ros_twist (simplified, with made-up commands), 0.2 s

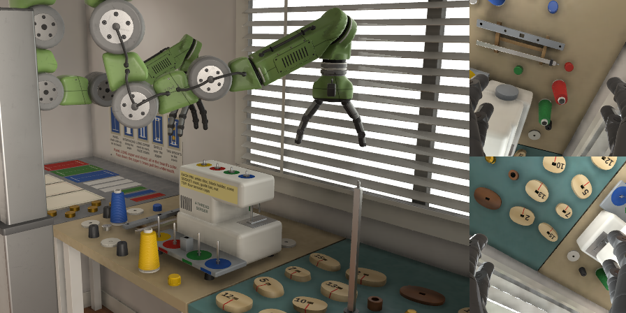R 475 -480 364, 0 0 -100, -59 81 0, 126, tips 18 -74 147, 18 74 147, -18 74 147, -18 -74 147. L 531 124 302, 0 0 -100, 96 29 0, 126, tips 18 73 147, 18 -73 147, -18 -73 147, -18 73 147. Base. Camera -572 -1255 606, 67 71 -22, 73 -69 1

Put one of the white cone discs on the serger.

right_twist: {linear: {x: 0.000, y: 0.000, z: 0.000}, angular: {x: 0.00, y: 0.00, z: 0.00}}
right_gripper: {position: 0.126}
right_thumb: {thumb_x: 0.000, thumb_y: 0.000, thumb_z: 0.000}
right_index: {index_x: 0.000, index_y: 0.000, index_z: 0.000}
right_middle: {middle_x: 0.000, middle_y: 0.000, middle_z: 0.000}
right_ring: {ring_x: 0.000, ring_y: 0.000, ring_z: 0.000}
left_twist: {linear: {x: -0.046, y: 0.079, z: -0.099}, angular: {x: 0.00, y: 0.01, z: 0.10}}
left_gripper: {position: 0.108}
left_thumb: {thumb_x: 0.000, thumb_y: -0.043, thumb_z: 0.001}
left_index: {index_x: 0.000, index_y: 0.043, index_z: 0.001}
left_middle: {middle_x: 0.000, middle_y: 0.043, middle_z: 0.001}
left_ring: {ring_x: 0.000, ring_y: -0.043, ring_z: 0.001}
cmd_vel: {linear: {x: 0.000, y: 0.000}, angular: {z: 0.00}}
